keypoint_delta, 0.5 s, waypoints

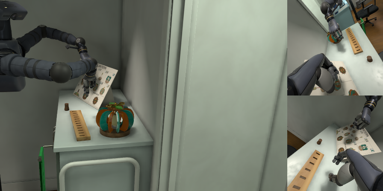R -318 477 1600, 0 100 -2, -26 2 97, 36, tips 16 23 124, 23 73 125, 6 73 124, -10 40 65, -21 39 59. L -385 411 1880, 0 100 0, -61 0 79, 0, tips 21 -44 80, 17 -48 125, 6 -43 74, -10 -40 66, -22 -39 59. Base. Camera 1592, 1 28 96, 100 -5 0

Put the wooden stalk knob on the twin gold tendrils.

R358552620491501492510499517t500493500i500504500m500504501r499500501l500500501 L500500500t501499501i500500500m500500500r501500501l500500500 B500500500
